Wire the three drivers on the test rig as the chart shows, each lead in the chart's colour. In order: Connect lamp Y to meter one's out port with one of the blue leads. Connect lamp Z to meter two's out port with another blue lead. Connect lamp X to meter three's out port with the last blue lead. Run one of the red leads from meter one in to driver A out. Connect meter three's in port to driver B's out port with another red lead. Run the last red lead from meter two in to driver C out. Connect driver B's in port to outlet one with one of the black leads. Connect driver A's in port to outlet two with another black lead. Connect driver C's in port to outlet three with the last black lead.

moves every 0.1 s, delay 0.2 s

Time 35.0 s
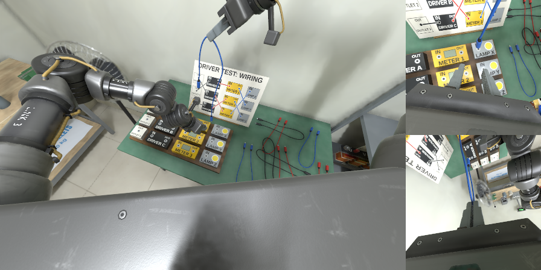C561 R506550350440571537448500415003e607514318 L501641337539584537569500428040e415561320

hold
L505500503
L509501507e508497503
L514501512
L517501515500500500494
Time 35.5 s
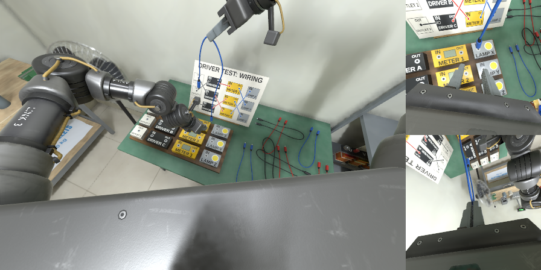C561 R506550350440571537448500415003e607514319 L501640338539584538569500428040e415561321

L518501514
L515501512500500500490
L513501511
L512501510
L510500508
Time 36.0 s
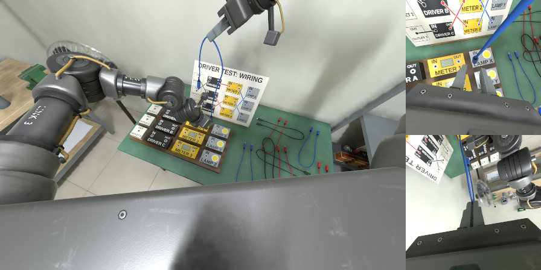C561 R506550350440571537448500415003e607514319 L509641344539584537569500428030e422561322

L507499506
hold
hold
L500500499
L500500499501500500470
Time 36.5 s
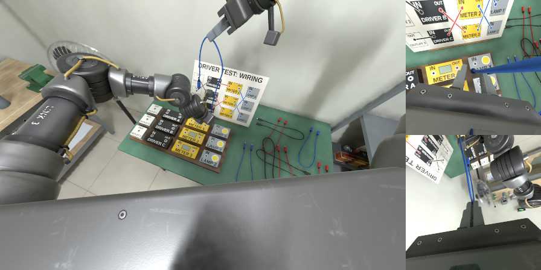C561 R506550350440571537448500415003e607514319 L513642348539584537569500428030e427562322

hold
hold
hold
hold
hold
hold
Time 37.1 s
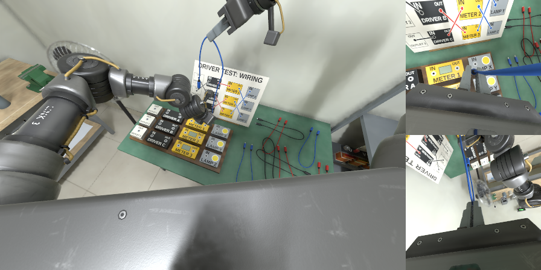C561 R506550350440571537448500415003e607514319 L513642348539584538569500428012e427562322

hold
R503507499499500499500 L501504493500504500500
R507518500498500497500 L502510486500509500500
R513535501497500495500 L503519473499517500500e491512497
R517549502496500492500 L505525464499522499500e489516496
R520557502495499491500 L505528465500521499500
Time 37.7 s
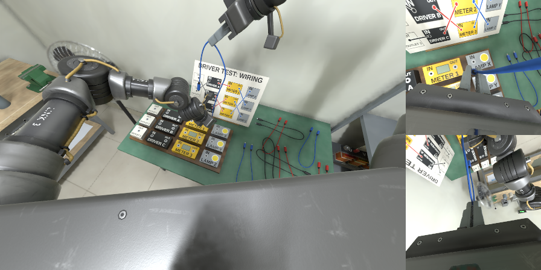C561 R508554351442573536448500415003e608516319 L514644345542584535563501422012e426563322

R521560502494500491500 L504528472501517498500
R522559501494500492500 L502525483501510499500
R521555501495501492500 L500523492500505500500
R516542500497501494500e502518503 L500517497
R510526499498501496500e501510502 L501510499
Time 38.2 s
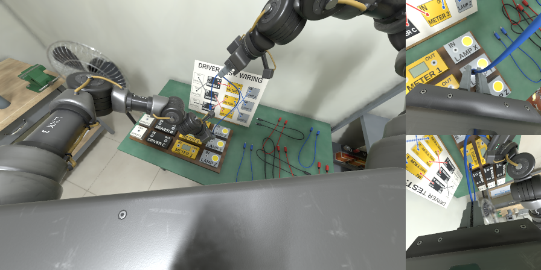C561 R518584352453584528448500414003e611528322 L515658331551583521538500408012e422573319

R505512498e501503500 L500505498
R502503498
hold
hold
hold
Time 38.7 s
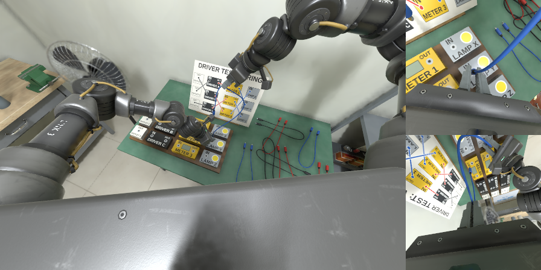C561 R522593352457587526447500415003e611533323 L515662331551583521538500407012e422577318

hold
hold
L500500500
L500500500
hold
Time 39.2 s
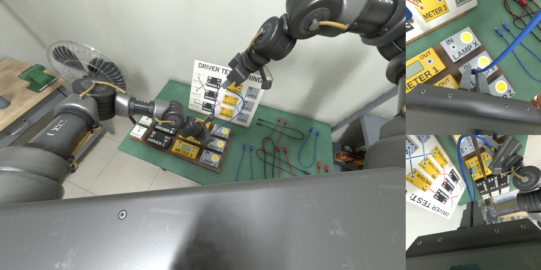C561 R522593352457587526447500415003e611533323 L515662331551583521538500407012e422577318

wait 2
L501504498
L501508498
L501510498
L501508498
L501507498e502503499
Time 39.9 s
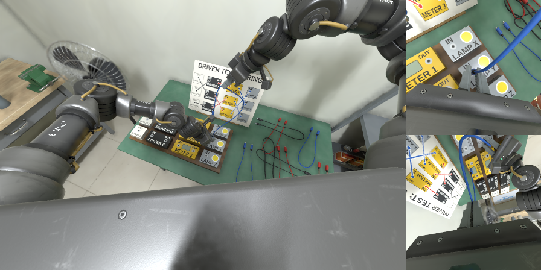C561 R522593352457587526447500415003e611533323 L515664331551583521538500407012e423578318

L501506499e501503499
L501505499e501503499
L500506499e500504499
L500507499e501504499
L500509499e501506498
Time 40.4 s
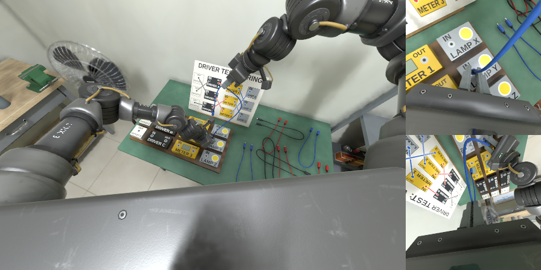C561 R522593352457587526447500415003e611533323 L516667331551583521538500407012e424581317

L501511499e501508497
L501511499e501508497
L501512498499500500500e502507498
L501511499
L501510499
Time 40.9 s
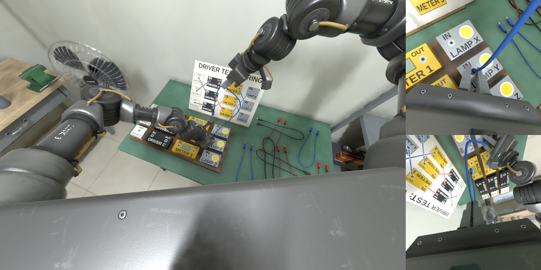C561 R522593352457586527447500415003e612534323 L516670332552583522538500408012e424583317

hold
hold
hold
L501505499
L500501499
L500500499
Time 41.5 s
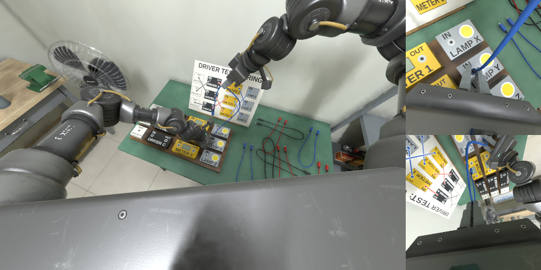C561 R522593352457586527447500415003e612533324 L516670332553582522538500408012e424583317

L500499499
hold
hold
hold
hold
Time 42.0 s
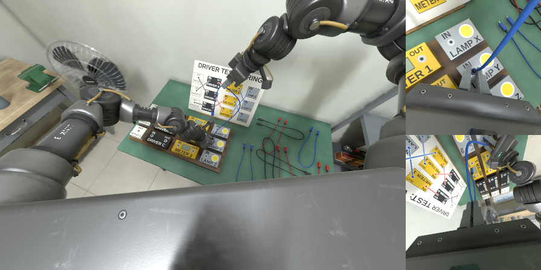C561 R522593352457587526447500415003e611533322 L515670331552583521538499407012e423582316

hold
L500498498
L500498498500500500510
L500498498500500500509
hold
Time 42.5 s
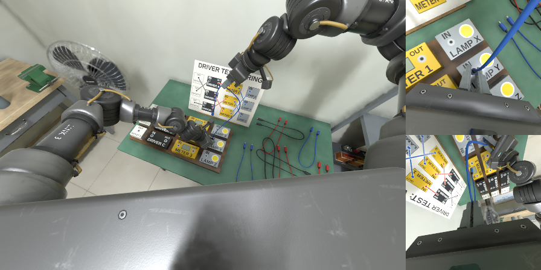C561 R522593352457587526447500415003e611533322 L516670331552583521538500408012e423582316

L500500499
L500501499500500500509
hold
hold
hold
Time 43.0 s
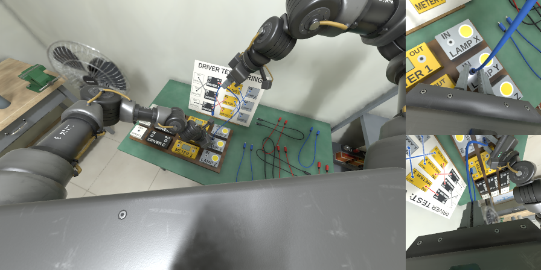C561 R522593352457586526447500415003e611533323 L516669331552583521538500408026e423582317

L500500500500500500507
L499496499
L498491498
L495483497
L492477496
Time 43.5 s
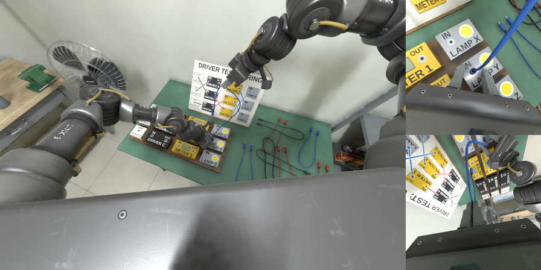C561 R522593352457587526447500415003e611533323 L515669331552583521538499408038e423582317

L489469496e488475505
L487466498500498501503
L485464506500493501500
L484466515499487501500
L484467526499481501500
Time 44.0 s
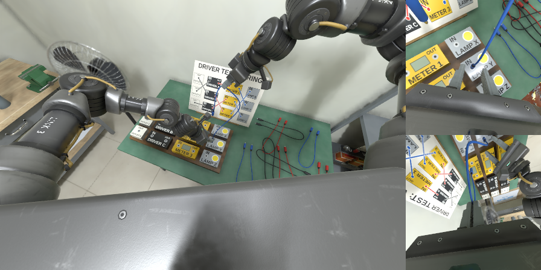C561 R522593352457587526447500415003e611534323 L510655330551583522540500408040e418573319

L485471531500478501500e503472505
L488478527500481501500
L493485518500487501500
L497493508500493501500
L499497503
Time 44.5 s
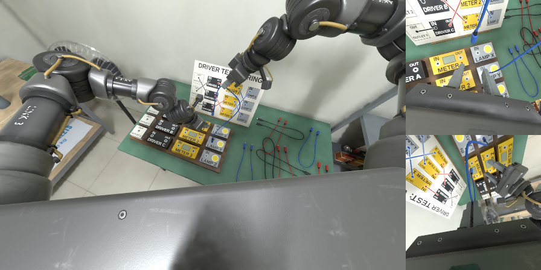C561 R522593352457587526447500415003e611534323 L503642342542584535564500424041e416560321

hold
hold
hold
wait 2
L501500497
hold
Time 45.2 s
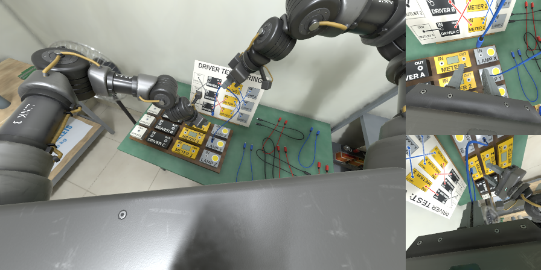C561 R522593352457587526447500415003e611533323 L502640344539584537569500428041e417558321

hold
hold
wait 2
L504499503
L508499507
L514498512
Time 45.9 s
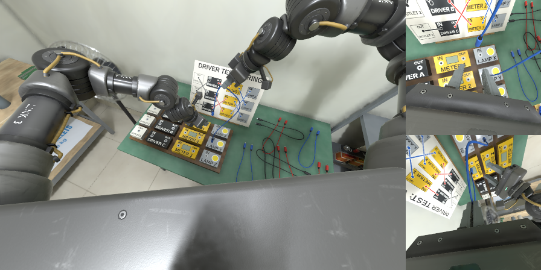C561 R522593352457587526447500415003e611533323 L503640344539584537569500428041e417558321

L517498515501500499494
L517498515
L515499514500500500490
L513499512500500500500
L512500510
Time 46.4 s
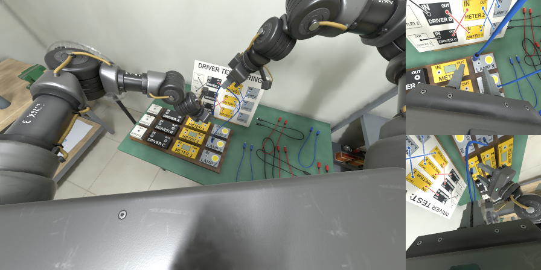C561 R522593352457587526447500415003e611533323 L509639350540584538569500428033e423559322

L510500507
L508500505
hold
hold
L500499499
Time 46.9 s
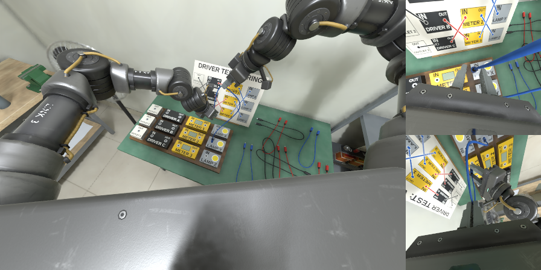C561 R522593352457587526447500415003e611533323 L514640355540584537569500427031e429559322

L500499499500500500469
hold
hold
hold
hold
hold
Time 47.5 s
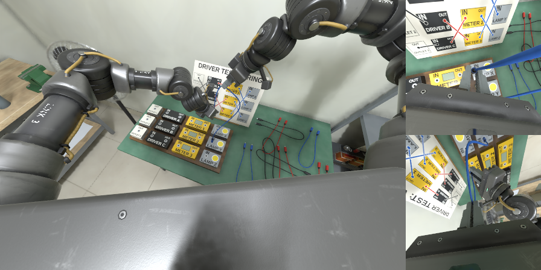C561 R522593352457587526447500415003e611533323 L515640355540584537569500427012e429559323

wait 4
R501508499499498498500 L497505500500501501500e500500500
R501519498498497496500 L492512502499503502500e496501500
R502537498496494492500 L485523506498504503500e494507499
R504549498495492490500 L480531509497505504500
R506552498495492489500 L481534508497505503500
R508547497496493490500 L486531506497504502500
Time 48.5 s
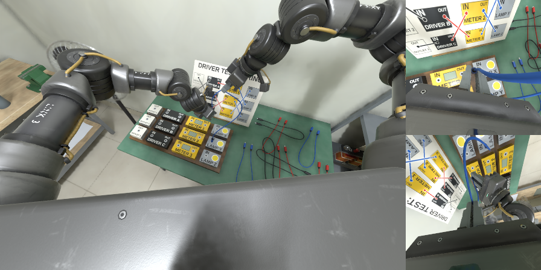C561 R522598352460589523450500413003e608536325 L513642356539585536567501426012e428560323

R511540495497494492500 L493526502
R513533493497495494500 L498522499
R511522493498497496500 L500515497
R508514494499498497500 L500509498
R503507497 L500504498
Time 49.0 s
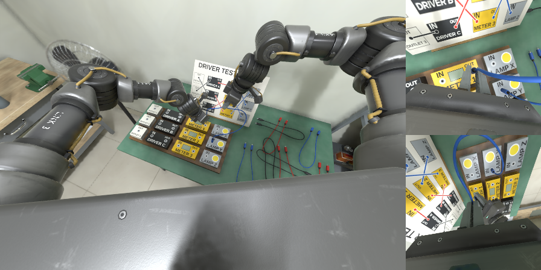C561 R527623350474596511462500407003e603546327 L506659359538588529562499422012e427569320

hold
hold
hold
hold
hold
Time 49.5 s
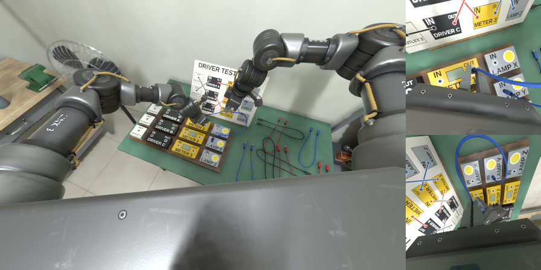C561 R529627350476597509464500407003e603548328 L506662359538588530562500422012e428571320

R500499498
L500498499
hold
hold
hold
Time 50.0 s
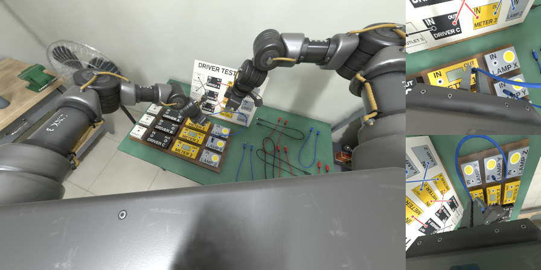C561 R528627349476597510464500407003e603548328 L506662359538588530562500422012e427571320

R500500499500500500517
R500500499
hold
hold
R501500499500500500509 L500500499
R502501498 L500504499
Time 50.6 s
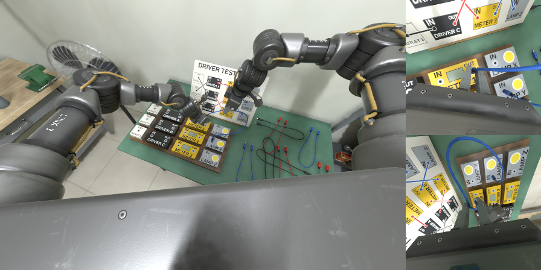C561 R528627349476597509464500407020e603548328 L506661359538588530562500422012e427571320

R504501497 L500508499e503503499
R508498496 L501510499
R512493495 L501509499
R514482492500499500500 L501509498
R513474488500496500500e516479492 L500506499
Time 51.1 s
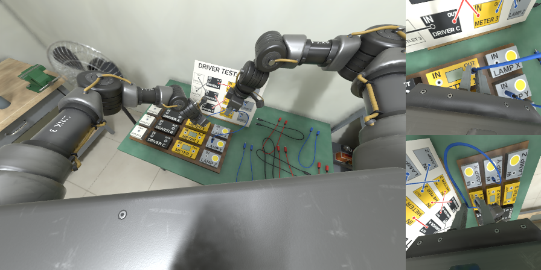C561 R531628348476597509464500407029e604549327 L506665359538588529562500422012e428573320

R510477479500487500500e514482492 L500505499
R507490470499478500497 L500506499
R506504459497470500500 L500507499
R506515453496465500500 L500509499
R507522450495463500494 L500511499
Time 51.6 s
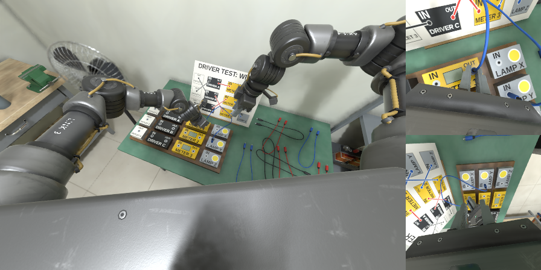C561 R536619341475597505480500402029e612543324 L506668359538588530562500422012e429575319

R508526449495462500500 L500513499
R509530450494463501500e498517503 L500514499
R510534451494462501500 L500515499
R510537455495464502500
R510541456497464503500
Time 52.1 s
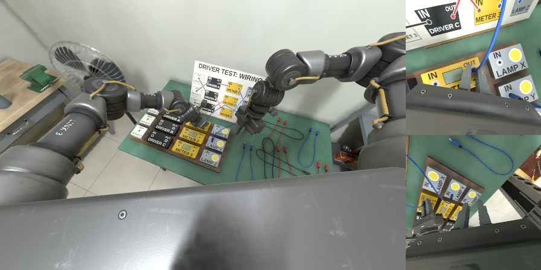C561 R540632314479596480548492412020e614551324 L506670360539587531562500422012e429577320

R510545460499466503500
R510548463501467504500 L500512499
R510550470504470504500
R509548476506473503500
R506537485506480502500e490529497
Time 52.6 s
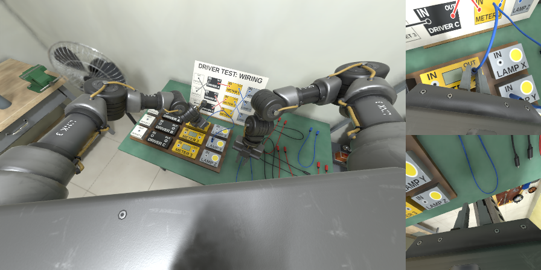C561 R545654292491595469590495456020e608567325 L506670360539587531562500422012e429578320

R504525491504487502500e493517498
R502512498503494501500e498508499
R501505501e500504499
hold
hold
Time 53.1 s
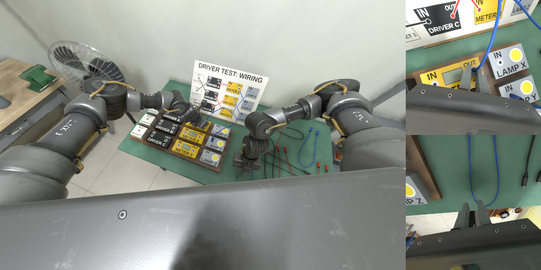C561 R547667286495597474598500480020e604580323 L506670360539587531562500422012e429577320

hold
hold
hold
R501501504
R501501505
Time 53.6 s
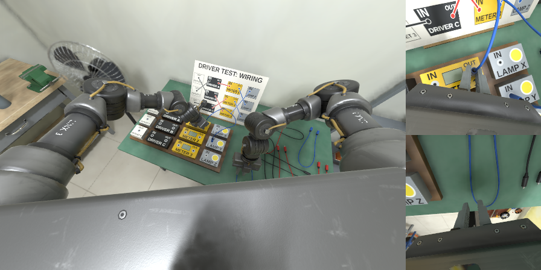C561 R547668286495597475598500480020e604581323 L506670360539587531562500422012e429577320

hold
hold
hold
hold
hold
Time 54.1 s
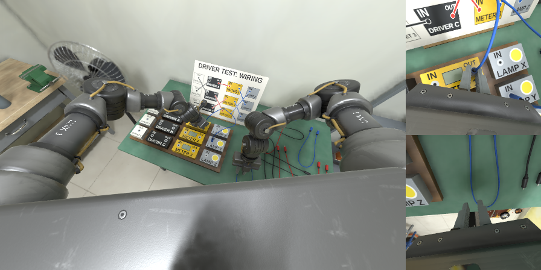C561 R547668287495597475598500480020e604580323 L506670360539587531562500422012e429577320

L500510499
L500509499
L500511499
L500513499
hold
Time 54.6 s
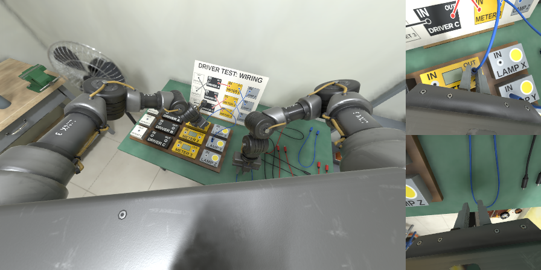C561 R547668287495597475598500480020e604580323 L506670360539587531562500422012e429577320

hold
hold
hold
L500512499
hold
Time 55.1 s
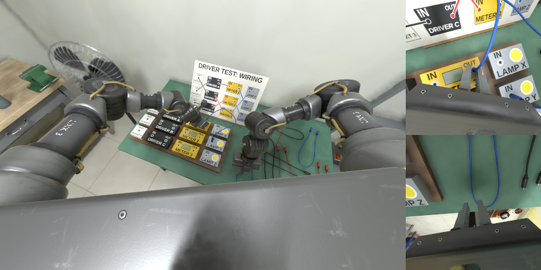C561 R547668287495597475598500480020e604580323 L506670360539587531562500422012e429577320

L500513499
L500515499
L500516499
hold
hold
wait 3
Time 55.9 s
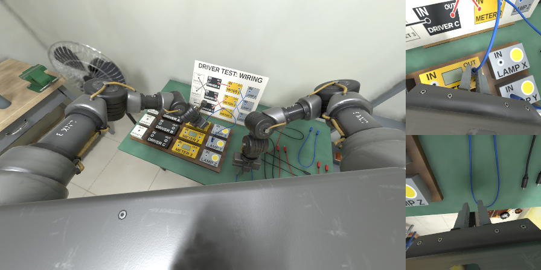C561 R547668287495597475598500480020e605580323 L506670360539587531562500422012e429578320

R500510499499503500500 L500507499
R499520497499505500500 L500502499
R499529495499506500500 L500500499e504494502
R498532495500506501500 L500499499
R499528495 L500499499500500501500
R500520497
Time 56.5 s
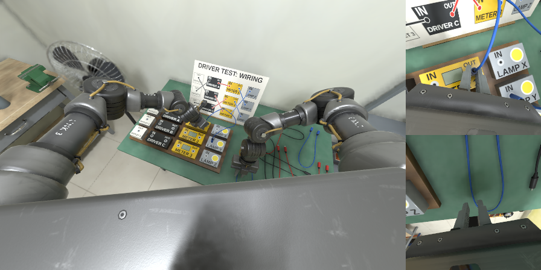C561 R546676284493596474596499474020e605585319 L506670359538588530562499422012e429577319

R500512498
R500507500
hold
hold
R500501499500500500480
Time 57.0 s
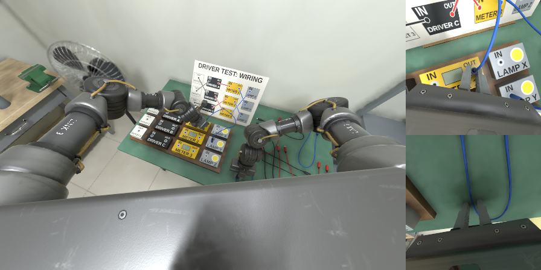C561 R546684284492596474596500472020e606592316 L506670359537588530562500422012e430576319

hold
hold
hold
hold
hold
hold
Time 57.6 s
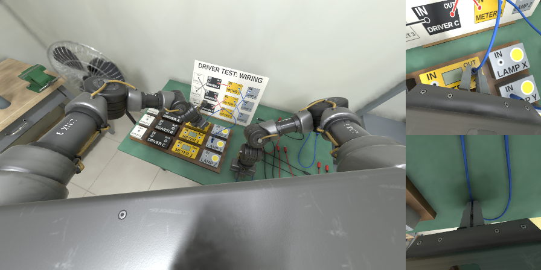C561 R546684284492596474596500472003e606592316 L506670359537588530562500422012e430576319

hold
hold
L500499499500500500510
L500499499500500500509
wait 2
R499500499 L500500499500500500510
R499497499 L500501500
R500492500 L499499499500500500518
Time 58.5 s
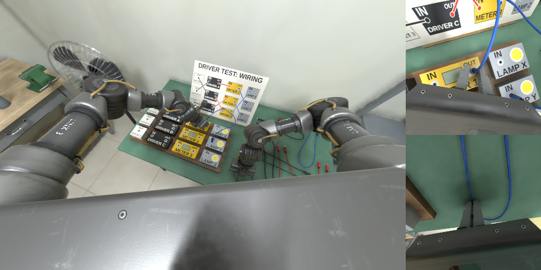C561 R546684284492596474596500472003e606592316 L506670359538588530562500422021e430576319

R502485501 L498494498
R503478503498499500500 L496485497500500500504
R504471505497499501500e505476509 L494476495
R505465507496498501500 L492468492
R507458509495498502500 L489460490
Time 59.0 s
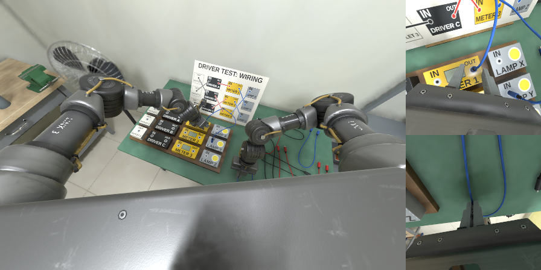C561 R546677285492596473596500472003e606589317 L505666358538588530562500422040e428575320

R507451511494499502500 L488454488501501499500e476468502
R508446513494499503500 L488450486503502498500e475465500
R508440514494499504500 L488449482504503498500e474464498
R509437516494499505500 L488451476503504498500e473467496
R509437516494499505500e516473495 L488456468502505498500e473470494
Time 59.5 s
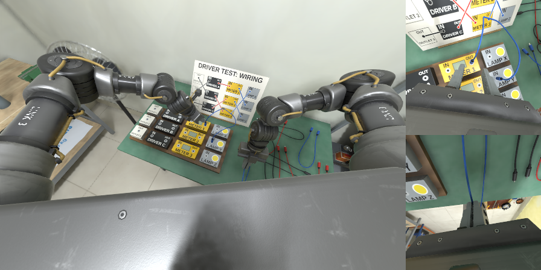C561 R550653290489593465597502474003e614571320 L499645353540586532561501421040e417561320

R509437517494500506500e522456487 L488461460501506498500e474472492
R508440516495501507500e521454485 L488468454500507498500e477477490
R506444517496501507500e519460484 L487474452499508499500e478480492
R504449513497500507500e517474483 L488482458498507500500e483485493
R502446515499501508500e515473483 L492484470499505500500e491485495
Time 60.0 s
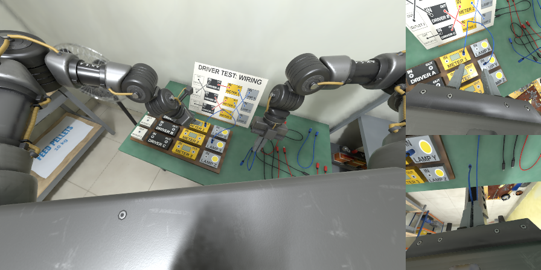C561 R554624299480588457596510474003e626549315 L493626335546584530553502415040e404547318

R501449514500500509500e513476484 L497492482499503500500
R499449515502500510500e511477484 L499497492
R496449514504498510500e507472485
R493447514506497510500e504470486
R489445514507495509500e500471491
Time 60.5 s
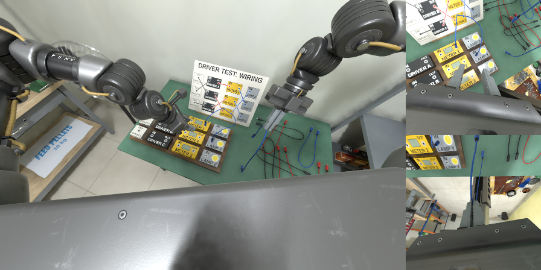C561 R555596307467584458593524474003e633535307 L490619324547584526548501412040e399540315

R485444515510493509500e495473495
R480445515512491508500e488472500
R476445517514489507500e482468503
R471447518516487506500e474462505 L500500500
R466451518518486503500e468454502
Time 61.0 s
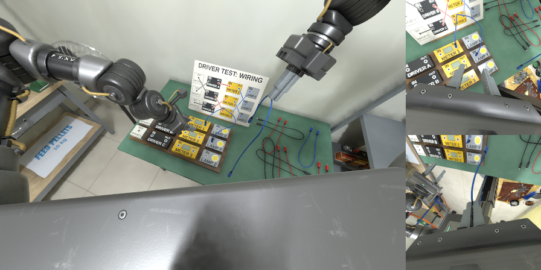C561 R548567315458585468591541491003e632520302 L490619324547584526548500412040e399540315

R461456518520486500500e460451502
R458462518521486497500e453450501
R457469518521486495500e448449495
R459476518521487493500e447453491
R462481517520489492500
